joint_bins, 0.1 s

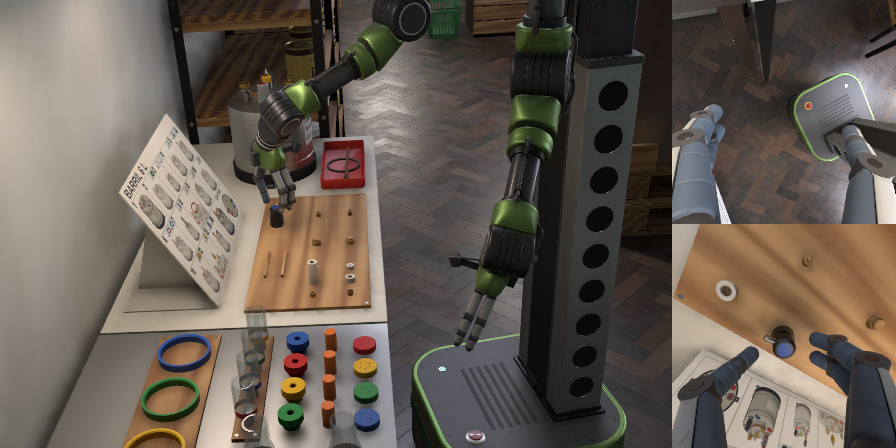R joints -16 19 49 -40 -65 -87, 554 -139 68, -3 5 -100, -49 87 6, 55, tips 0 -37 145, 12 35 147, -12 36 146. L joints 58 -5 64 15 -107 -8, 240 340 12, 21 -27 -94, -52 -84 12, 126, tips 0 75 145, 12 -74 147, -12 -74 147. Torso joints 817. Base. Camera 670 1498 868, -14 -87 -47, -98 19 -6

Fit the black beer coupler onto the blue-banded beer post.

128 130 121 126 131 131 112 128 128 128 128 128 128 128 128 128 128 128 128 128 128 128 255 128 128 128 128 128 128 128 128 128 128 128 128 128
